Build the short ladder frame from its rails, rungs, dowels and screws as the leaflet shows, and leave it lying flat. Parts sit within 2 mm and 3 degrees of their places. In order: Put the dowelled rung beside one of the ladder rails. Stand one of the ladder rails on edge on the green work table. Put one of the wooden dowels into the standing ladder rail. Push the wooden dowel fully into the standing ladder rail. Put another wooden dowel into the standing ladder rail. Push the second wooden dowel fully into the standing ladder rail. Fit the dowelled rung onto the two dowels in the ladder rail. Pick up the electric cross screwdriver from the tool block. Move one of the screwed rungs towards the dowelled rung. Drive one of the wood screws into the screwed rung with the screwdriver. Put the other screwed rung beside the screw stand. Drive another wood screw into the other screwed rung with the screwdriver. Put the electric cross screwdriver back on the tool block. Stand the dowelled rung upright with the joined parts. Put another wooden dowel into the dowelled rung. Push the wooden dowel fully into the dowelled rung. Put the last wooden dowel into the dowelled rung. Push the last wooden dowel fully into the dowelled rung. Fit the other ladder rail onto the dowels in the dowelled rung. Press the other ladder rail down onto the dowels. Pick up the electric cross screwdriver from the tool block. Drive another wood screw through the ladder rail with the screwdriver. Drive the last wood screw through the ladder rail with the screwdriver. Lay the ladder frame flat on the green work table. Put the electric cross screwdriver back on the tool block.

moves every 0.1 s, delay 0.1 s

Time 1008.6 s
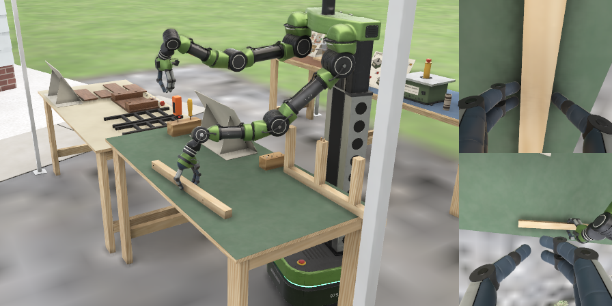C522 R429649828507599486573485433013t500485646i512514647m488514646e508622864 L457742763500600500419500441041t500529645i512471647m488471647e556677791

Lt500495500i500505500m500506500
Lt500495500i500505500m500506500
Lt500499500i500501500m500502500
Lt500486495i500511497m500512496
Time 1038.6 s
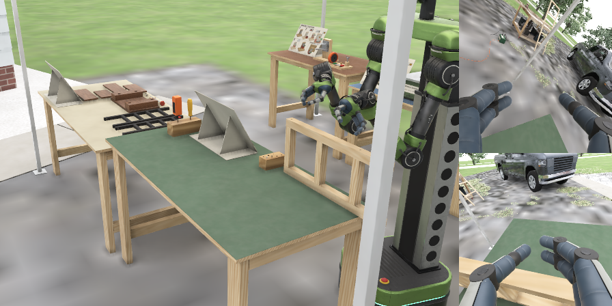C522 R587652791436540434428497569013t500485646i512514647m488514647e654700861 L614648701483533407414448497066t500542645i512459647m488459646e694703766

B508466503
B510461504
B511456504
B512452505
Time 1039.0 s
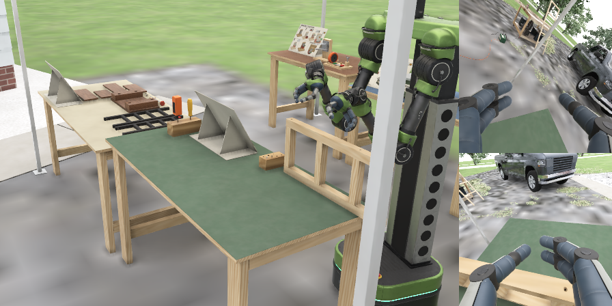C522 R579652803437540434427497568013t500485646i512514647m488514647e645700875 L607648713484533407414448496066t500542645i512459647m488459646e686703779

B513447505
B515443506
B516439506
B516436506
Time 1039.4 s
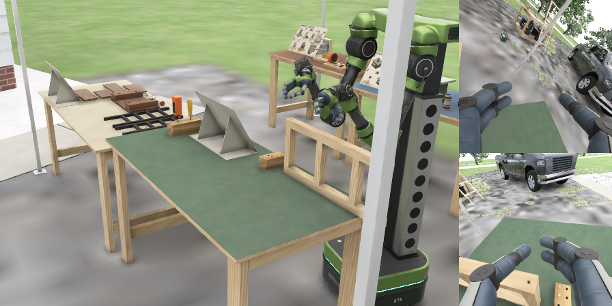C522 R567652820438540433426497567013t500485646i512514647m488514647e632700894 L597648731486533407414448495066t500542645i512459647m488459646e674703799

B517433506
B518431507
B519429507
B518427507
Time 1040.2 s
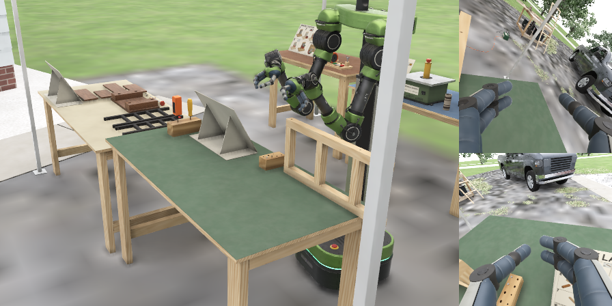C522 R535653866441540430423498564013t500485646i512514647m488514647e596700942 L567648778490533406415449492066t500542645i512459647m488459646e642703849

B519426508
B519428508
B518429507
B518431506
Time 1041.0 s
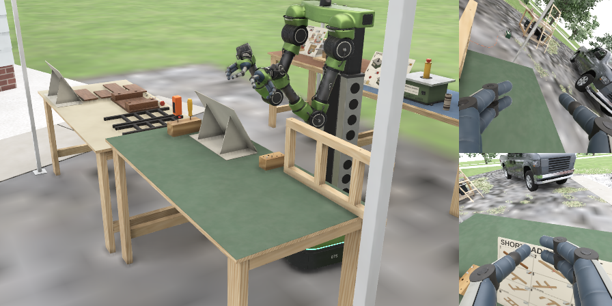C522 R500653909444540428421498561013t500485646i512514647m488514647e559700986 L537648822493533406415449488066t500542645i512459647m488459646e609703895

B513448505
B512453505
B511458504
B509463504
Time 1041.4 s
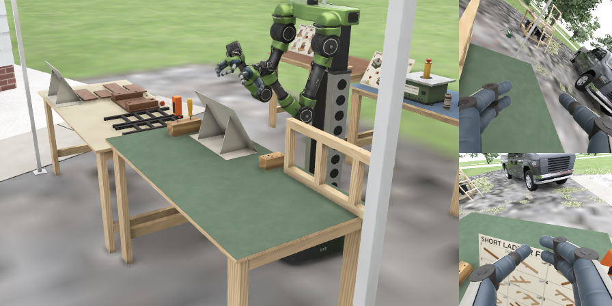C522 R488653924445540427420498559013t500485646i512514647m488514647e546700999 L525648838495532406415449487066t500542645i512459647m488459646e597703911

B508467503
B507473503
B506479502
L502500499 B504485502
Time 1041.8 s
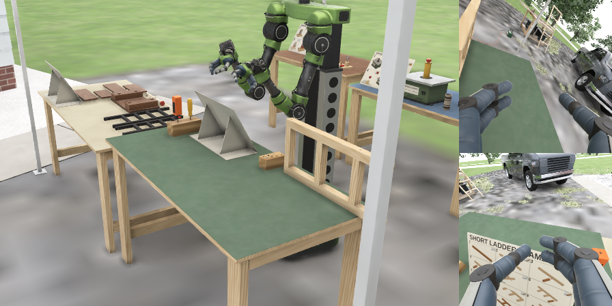C522 R480653933445540426419498559013t500485646i512514647m488514647e538700999 L518648847496532406415449486066t500542645i512459647m488459646e590703920

B502491501
B501496500
B500496500
B501492501
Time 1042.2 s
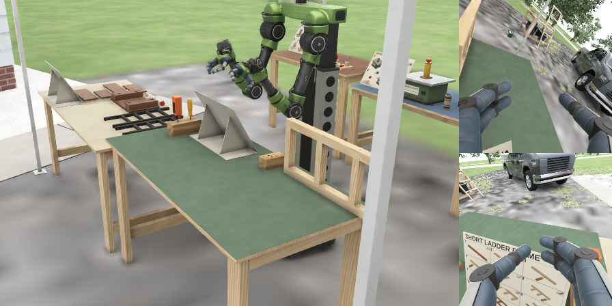C522 R478653935446540426419498559013t500485646i512514647m488514647e537700999 L516648850496533406415449486066t500542645i512459647m488459646e589703923

B501486502
B502479502
B503473502
B504467503
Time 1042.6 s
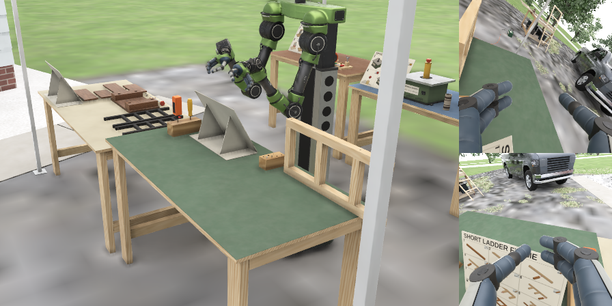C522 R475653940446541426419497558013t500485646i512514647m488514647e532700999 L514648854496533406416448485066t500542645i512459647m488459646e585703929

B504463503
B504458504
B505453504
B506448505
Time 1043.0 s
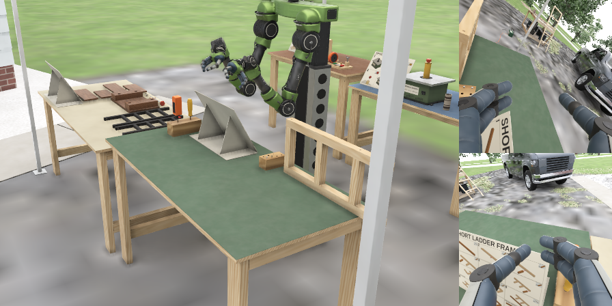C522 R467653952447541426418497557013t500485646i512514647m488514647e523700999 L507648867497533406416449485066t500542645i512459647m488459646e577703944

B506444505
B507440506
B507436506
B508433506
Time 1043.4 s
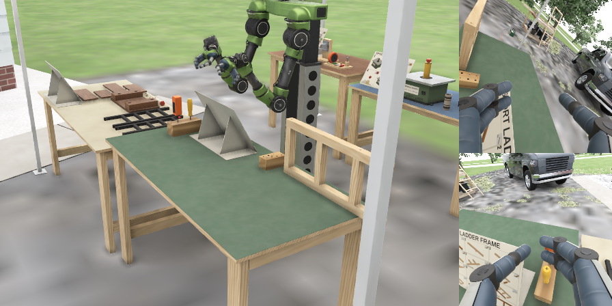C522 R455653971448540425417498556013t500485646i512514647m488514647e509700999 L496648886499533406416449483066t500542645i512459647m488459646e564703964

B508430506
B508428507
B508426507
B508425507
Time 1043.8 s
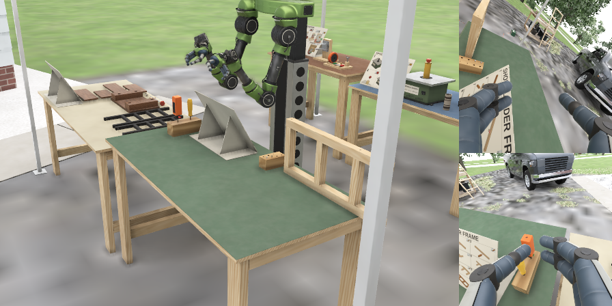C522 R440653993449540424416498555013t500485646i512514647m488514647e492700999 L482648909501533406416449482066t500542645i512459647m488459646e549703989

B508424507
B508424507
B509424507
B509424507
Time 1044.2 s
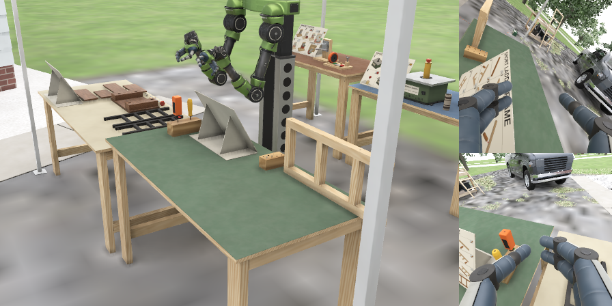C522 R423652999451540423415498553013t500485646i512514647m488514647e473700999 L467648934502533406417449480066t500542645i512459647m488459646e532703999

B508425507
B508427507
B508429507
B508431506
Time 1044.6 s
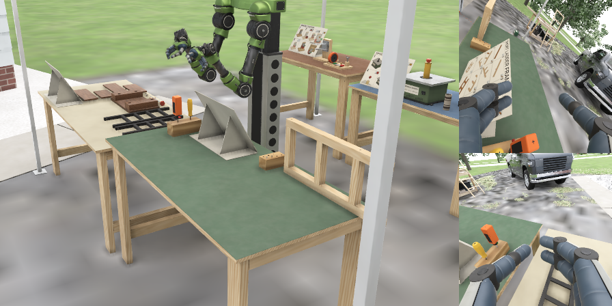C522 R406653999452540422414498551013t500485646i512514647m488514647e455700999 L452648958504533406417449478066t500542645i512459647m488459646e515703999

B507433506
B507437506
B507441506
B506445505
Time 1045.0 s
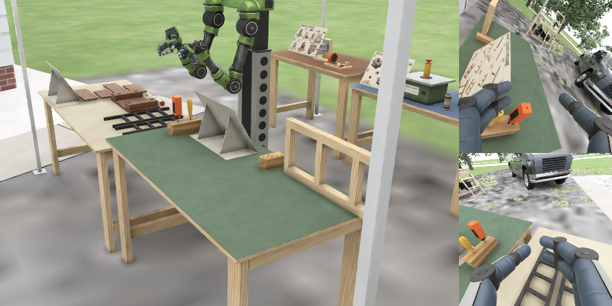C522 R390653999454540421413498550013t500485646i512514647m488514647e438700999 L438648979506533406417449477066t500542645i512459647m488459646e500703999

B505449504
B505453504
B505458504
B504464504
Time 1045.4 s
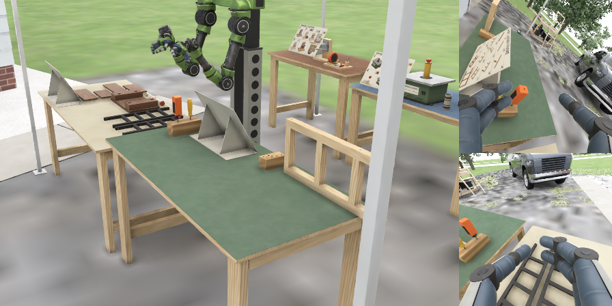C522 R378652999455540420413498548013t500485646i512514647m488514647e426700999 L427648994507533406418449476066t500542645i512459647m488459646e489703999

B503469503
B503475502
B502481502
B501487501
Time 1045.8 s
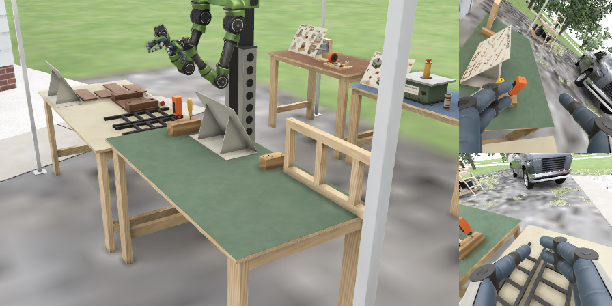C522 R371653999456540420412498548013t500485646i512514647m488514647e419700999 L420648999508532406418449475066t500542645i512459647m488459646e482703999

B501492501
hold
hold
hold
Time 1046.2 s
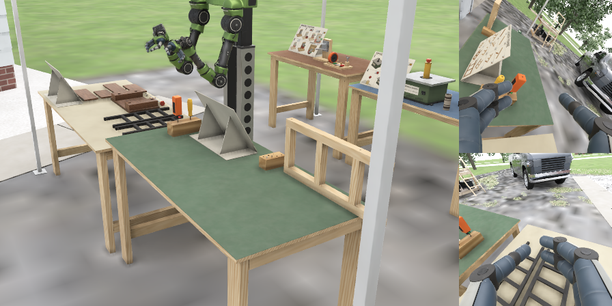C522 R369653999456540420412498547013t500485646i512514647m488514647e418700999 L419648999508533406418449475066t500542645i512459647m488459646e481703999

hold
hold
hold
R501501501 L501501501
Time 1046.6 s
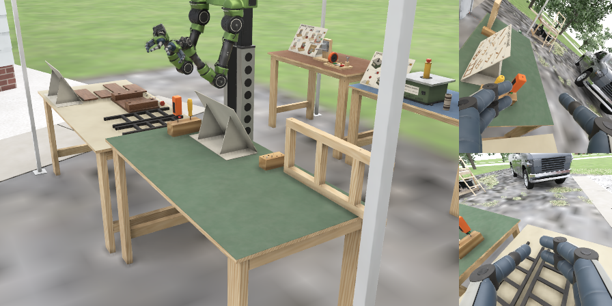C522 R370653999456540420412498548013t500485646i512514647m488514647e418700999 L419648999508533406418449475066t500542645i512459647m488459646e481703999

R501506500e500507500 L501506500e499507500
R501515500e499515500 L501515500e499515500
R501524501e500523500 L501523501e500523500
R501530501e503527502 L500530501e503527501
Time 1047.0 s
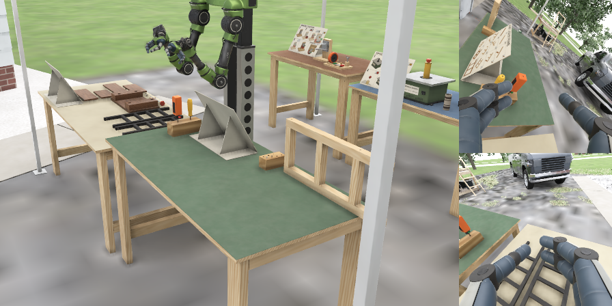C522 R370656999456540420412498548013t500485646i512514647m488514647e418704999 L419651999508533406418449475066t500542645i512459647m488459646e481707999

R501530501e503528503 L501530501e503527502
R501527501e501527501 L501528501e502526501
R501525501e500526500 L502525501e500526500
R501525501e499525499 L501525501e499526499
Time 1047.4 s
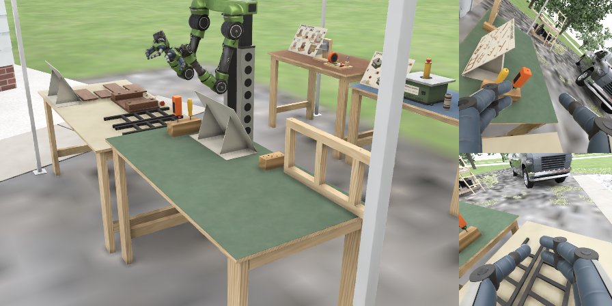C522 R370666999456540420412498548013t500485646i512514647m488514647e419714999 L419662999508533406418449475066t500542645i512459647m488459646e482717999

R501526501e499526500 L501526501e499526500
R501525500e499526499 L501525500e498526499
R501520500e496524497 L501520500e495525498
R501512500e494517496 L501512500e494518497
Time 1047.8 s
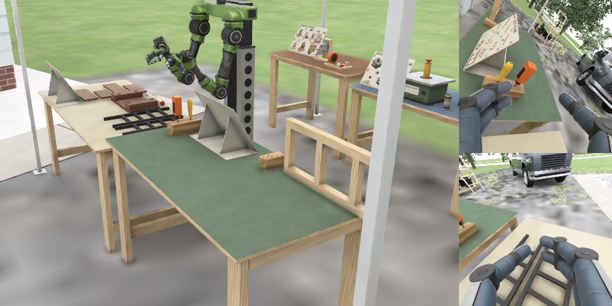C522 R370675999456540420412498548013t500485646i512514647m488514647e419723999 L419671999508533406418449475066t500542645i512459647m488459646e482726999

hold
hold
hold
hold
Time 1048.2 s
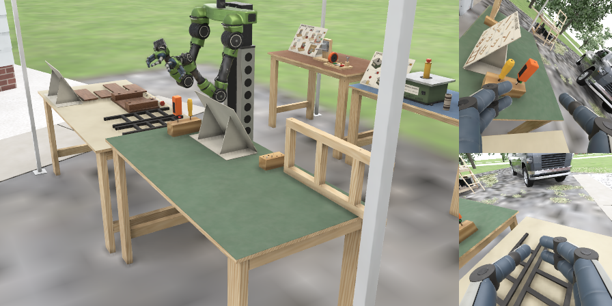C522 R370677999456540420412498547013t500485646i512514647m488514647e418725999 L419673999508533406418448475066t500542645i512459647m488459646e481728999

hold
R500500501 L498508499497499492500
L496518495494499485500
L495531483494500483500
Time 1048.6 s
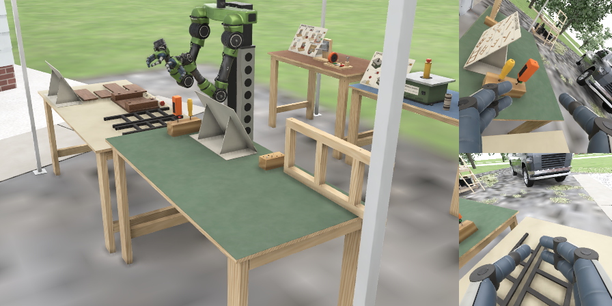C522 R370677999456540420412498548013t500485646i512514647m488514647e418725999 L419674999510531405416452475066t500542645i512459647m488459646e482728999

L496540470497501487500
L495544458501497490500
L494543450503492490500
L493540446503487488500
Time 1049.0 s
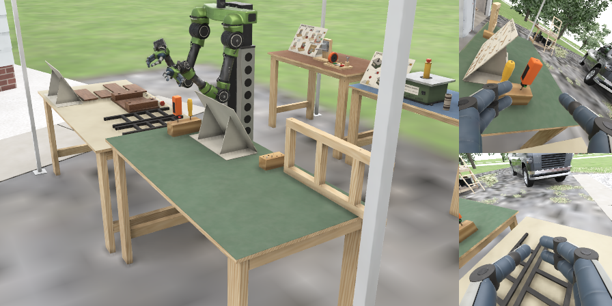C522 R370677999456540420412498548013t500485646i512514647m488514647e418725999 L417688994517526405409466475066t500542645i512459647m488459646e484729999

L494537444503484485500
L496534442502482483500
L498530442501480480500
L501523448500482480500
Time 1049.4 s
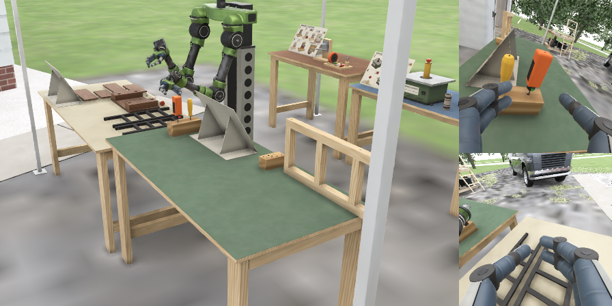C522 R370677999456540420412498548013t500485646i512514647m488514647e418725999 L416701974539524411412483456066t500542645i512459647m488459646e473723999

L502515458499484482500
L502506474499490488500
L501501488
hold
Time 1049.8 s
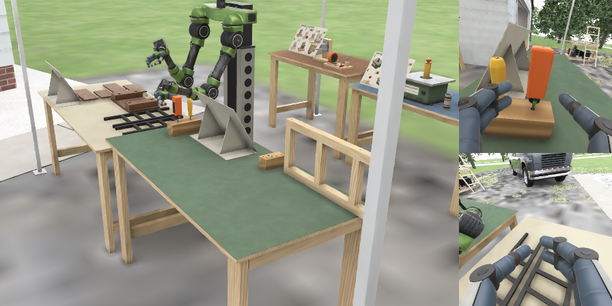C522 R370678999456540420412498548013t500485646i512514647m488514647e418725999 L417706960558514420419500441066t500542645i512459647m488459646e465717999

hold
hold
L508501491500501501500
L515503481500502501500
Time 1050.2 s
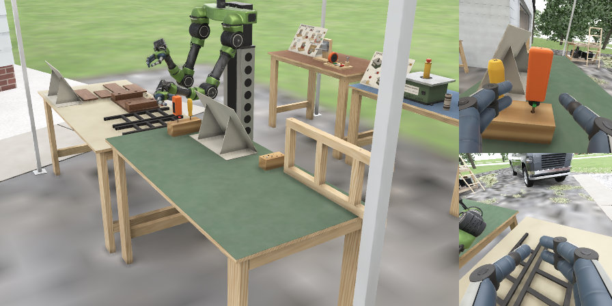C522 R370677999456540420412498548013t500485646i512514647m488514647e418725999 L417706960558514420419500441066t500542645i512459647m488459646e465717999

L521504473
L521503472
L518503476
L514502482
